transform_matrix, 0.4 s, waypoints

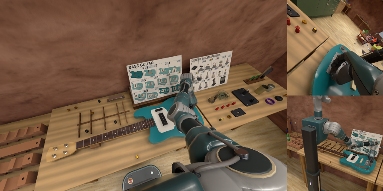R 436 -480 73, 0 1 -100, -99 -10 0, 15, tips 14 30 124, 24 61 125, 6 60 124, -9 41 58, -21 40 52. Base. Head -17 53. Camera 125 -26 770, 58 -18 -80, -30 -95 0
matrix: 0.100 -0.995 0.004 0.436 -0.995 -0.100 0.006 -0.480 -0.005 -0.004 -1.000 0.073; gripper: 0.015; thumb: 0.014 0.030 0.124; index: 0.024 0.061 0.125; middle: 0.006 0.060 0.124; ring: -0.009 0.041 0.058; little: -0.021 0.040 0.052
base: 0.000 0.000 0.000
head: -0.301 0.921

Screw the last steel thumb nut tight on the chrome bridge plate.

matrix: 0.103 -0.995 0.004 0.435 -0.995 -0.103 0.007 -0.481 -0.006 -0.005 -1.000 0.073; gripper: 0.019; thumb: 0.013 0.028 0.124; index: 0.024 0.064 0.125; middle: 0.007 0.062 0.125; ring: -0.010 0.041 0.058
head: -0.303 0.921
